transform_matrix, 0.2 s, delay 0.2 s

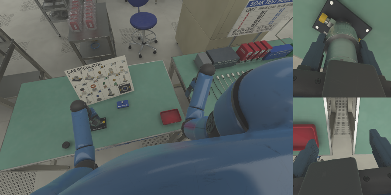R 386 -496 177, 0 0 -100, 0 -100 0, 94. L 490 196 87, 0 0 -100, 27 -96 0, 58. Base. Camera 93 -25 916, 45 -19 -87, -39 -92 0
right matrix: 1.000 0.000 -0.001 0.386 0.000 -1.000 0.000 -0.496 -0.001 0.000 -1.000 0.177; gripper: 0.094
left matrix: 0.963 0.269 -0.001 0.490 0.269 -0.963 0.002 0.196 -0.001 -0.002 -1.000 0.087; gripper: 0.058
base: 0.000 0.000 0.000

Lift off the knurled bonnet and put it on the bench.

right matrix: 1.000 0.000 0.000 0.385 0.000 -1.000 0.000 -0.496 0.000 0.000 -1.000 0.177
left matrix: 0.744 0.668 -0.001 0.490 0.668 -0.744 0.002 0.196 0.001 -0.002 -1.000 0.090; gripper: 0.048
